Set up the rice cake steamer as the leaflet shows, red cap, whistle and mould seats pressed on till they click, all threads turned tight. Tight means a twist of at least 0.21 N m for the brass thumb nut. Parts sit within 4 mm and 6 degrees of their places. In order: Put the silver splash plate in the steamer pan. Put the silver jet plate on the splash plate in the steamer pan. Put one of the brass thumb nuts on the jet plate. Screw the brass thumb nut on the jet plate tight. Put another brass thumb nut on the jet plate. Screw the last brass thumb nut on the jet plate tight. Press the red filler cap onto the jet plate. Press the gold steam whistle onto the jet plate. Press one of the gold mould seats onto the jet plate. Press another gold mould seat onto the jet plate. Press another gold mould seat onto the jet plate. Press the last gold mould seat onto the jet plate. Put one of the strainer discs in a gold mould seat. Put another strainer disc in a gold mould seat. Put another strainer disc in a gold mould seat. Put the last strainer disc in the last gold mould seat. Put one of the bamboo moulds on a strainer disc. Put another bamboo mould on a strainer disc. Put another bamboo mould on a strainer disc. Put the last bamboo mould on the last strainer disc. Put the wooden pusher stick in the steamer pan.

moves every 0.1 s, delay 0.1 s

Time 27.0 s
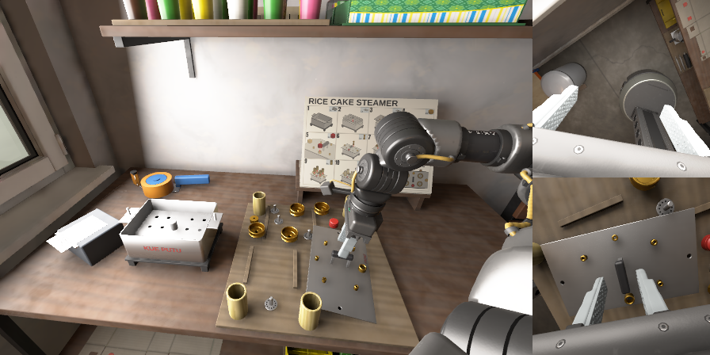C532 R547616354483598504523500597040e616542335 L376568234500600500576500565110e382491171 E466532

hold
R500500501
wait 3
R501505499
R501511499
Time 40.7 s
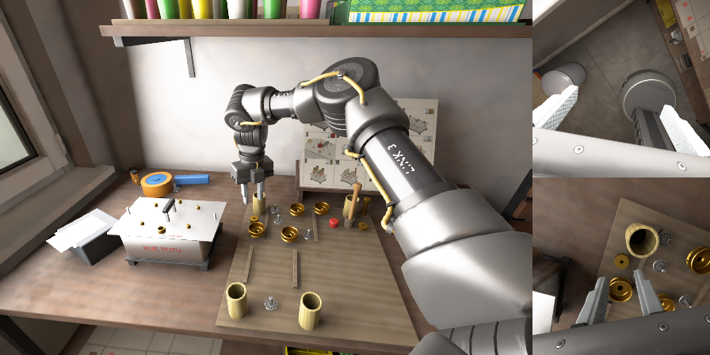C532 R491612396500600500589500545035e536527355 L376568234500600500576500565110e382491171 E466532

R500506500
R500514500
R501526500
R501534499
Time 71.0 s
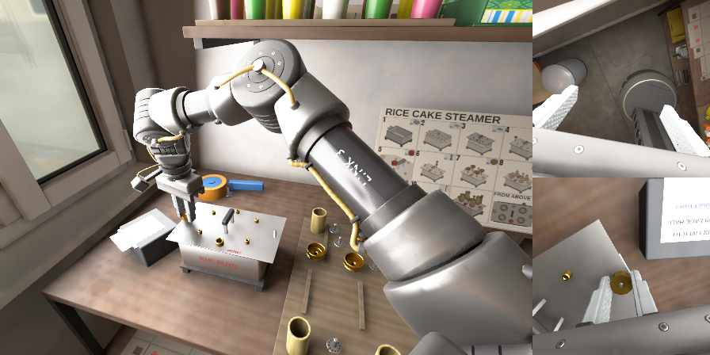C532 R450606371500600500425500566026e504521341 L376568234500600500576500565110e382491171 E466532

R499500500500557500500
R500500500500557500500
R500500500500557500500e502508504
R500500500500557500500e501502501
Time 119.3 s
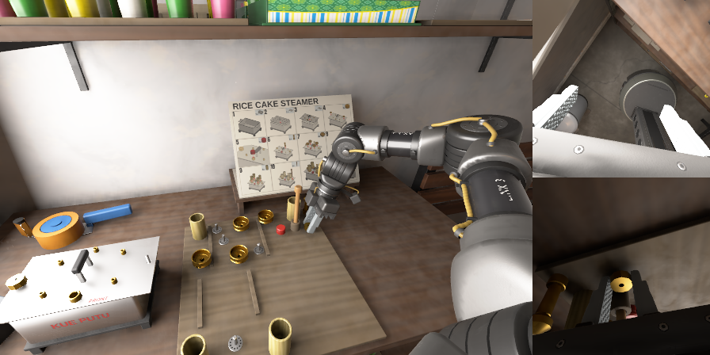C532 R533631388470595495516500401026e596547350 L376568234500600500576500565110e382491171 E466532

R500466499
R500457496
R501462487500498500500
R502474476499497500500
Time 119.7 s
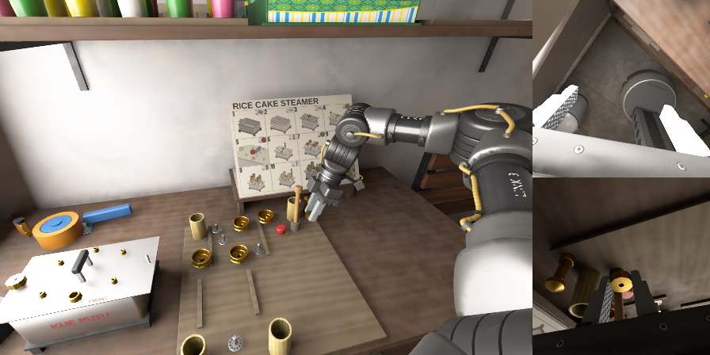C532 R533615386470595495517501401026e599540348 L376568234500600500576500565110e382491171 E466532

R503486461499495500500
R503491449499492500500
R501494442500490500500
R498494440499490500500
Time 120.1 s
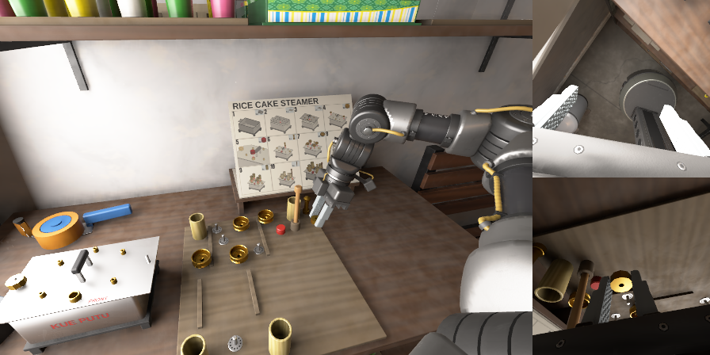C532 R534611367470595492527500404026e607542342 L376568234500600500576500565110e382491171 E466532

R494493441499489500500e510499492
R489493443499487500500e501494497
R481492445499484500500e491487504
R473491449499483500500e478481511
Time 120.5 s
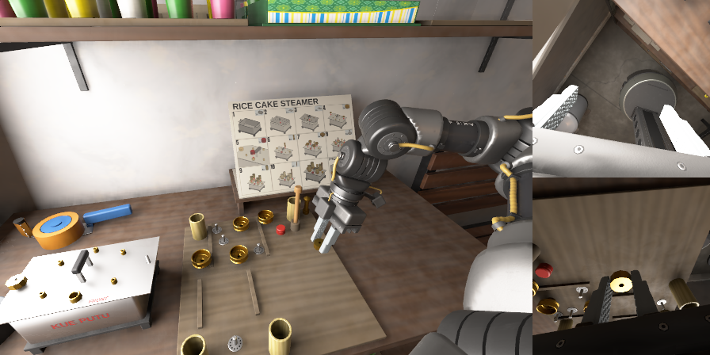C532 R529608344473595487543500410026e608540341 L376568234500600500576500565110e382491171 E466532

R462489458499482500500e463475519
R454489468499481500500e450470522
R447490480499480500500
R444490490499481501500
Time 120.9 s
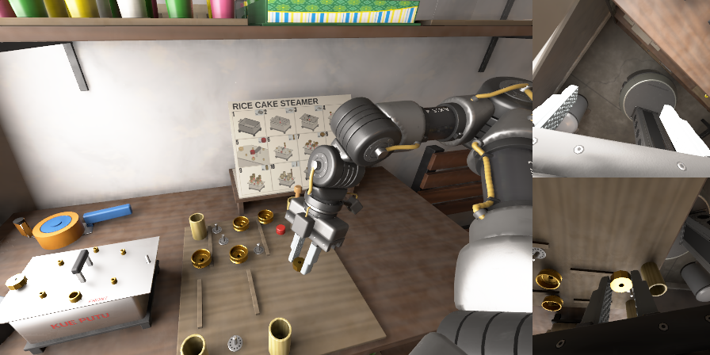C532 R512604331478596481565500424026e589529349 L376568234500600500576500565110e382491171 E466532

R442490498499482501500
R443490504499483501500
R444491508500484501500e437485506
R444492510500484501500e438486501
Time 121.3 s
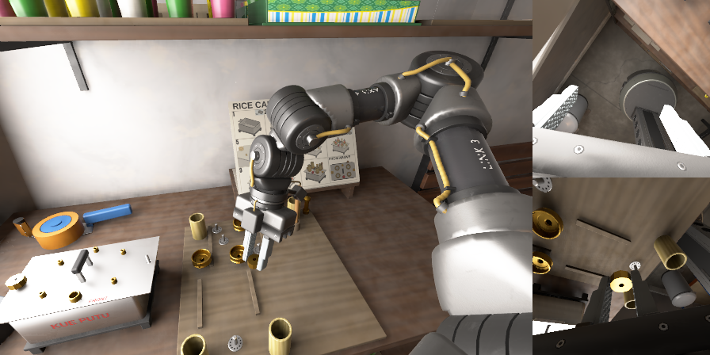C532 R489600331483595474582499442026e563522354 L376568234500600500576500565110e382491171 E466532

R444492511500485501500
R444491512500485500500
R445491511501485500500
R444491509501484501500
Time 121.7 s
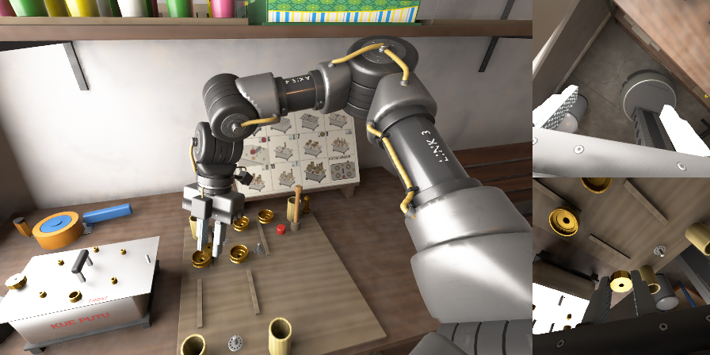C532 R469597336488595471591499459026e544518353 L376568234500600500576500565110e382491171 E466532

R445491505501483501500
R445491501500483500500
R453495496500485500500
R461499492501487501500
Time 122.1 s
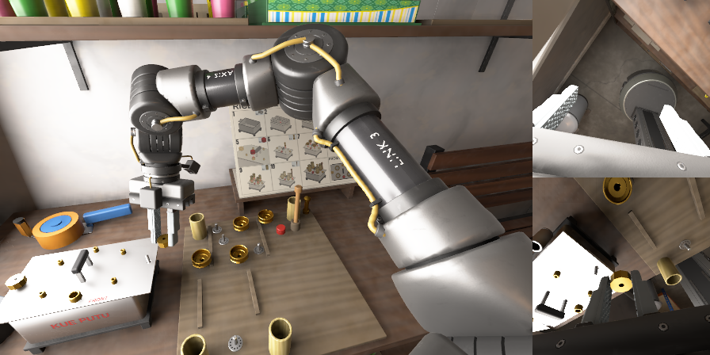C532 R445593337496595469599499485026e510515340 L376568234500600500576500565110e382491171 E466532

R477507493501492501500
R490512497500496500500
R497511500
hold
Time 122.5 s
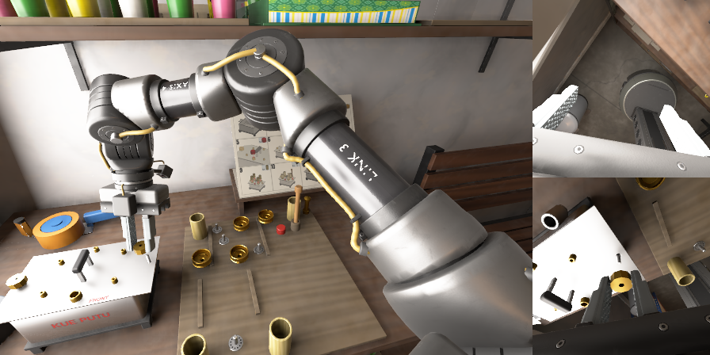C532 R438596335498595469600499493026e502517336 L376568234500600500576500565110e382491171 E466532

hold
hold
hold
hold
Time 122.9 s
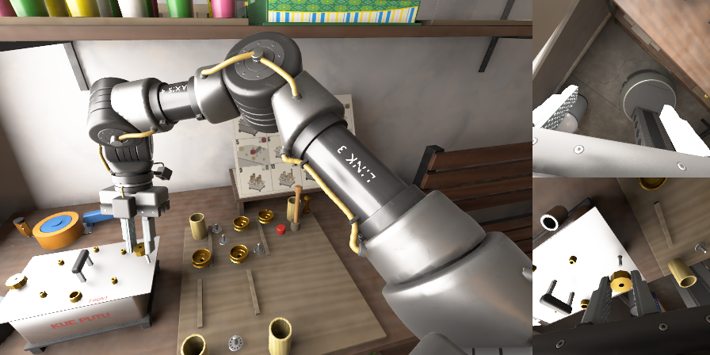C532 R438597335498595469600499492026e501518337 L376568234500600500576500565110e382491171 E466532

hold
R501500500
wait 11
R501502503500500501500
R502505505
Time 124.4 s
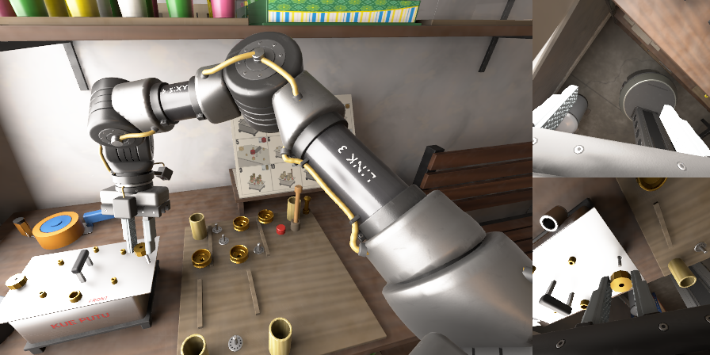C532 R438597335498595469600499492026e502518337 L376568234500600500576500565110e382491171 E466532

R502508505
R501508502
R500508500501500500500
R499507499
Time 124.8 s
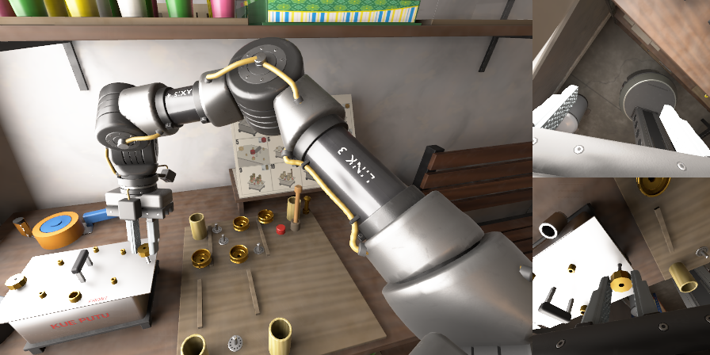C532 R439600336498595469600500492026e502520338 L376568234500600500576500565110e382491171 E466532

R500504500
hold
hold
R500500500
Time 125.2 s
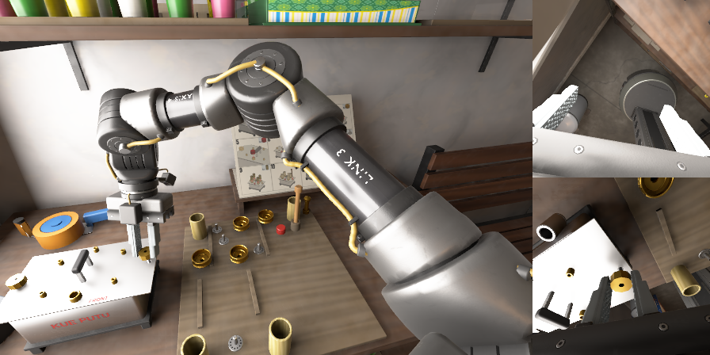C532 R439602336498595470600500492026e502520339 L376568234500600500576500565110e382491171 E466532

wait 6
R501504500e501499500
R501508500500500500511
R501507500
hold
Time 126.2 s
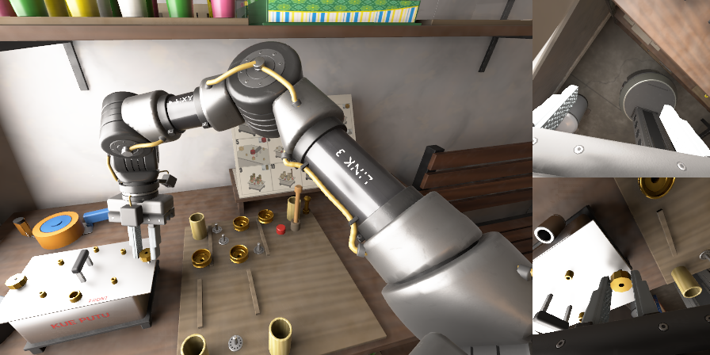C532 R439604336498595470600500492027e502521339 L376568234500600500576500565110e382491171 E466532

hold
R500500500
R500500500502500500500
R500501500505500500500
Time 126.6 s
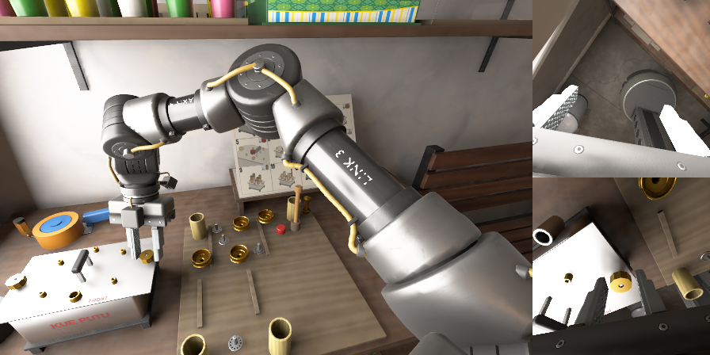C532 R439604336498595470600500492037e502521339 L376568234500600500576500565110e382491171 E466532

R500500500510500500500
R500500501514500499500
R500500500516500499500
R500501500516500499500
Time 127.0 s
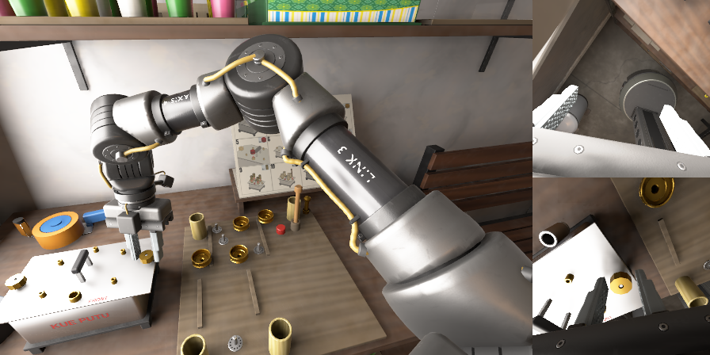C532 R439605337498599484600501492037e502518337 L376568234500600500576500565110e382491171 E466532

R500500501512500499500
R500500501508496499500
R501500500504478500500
R500500500502458500500
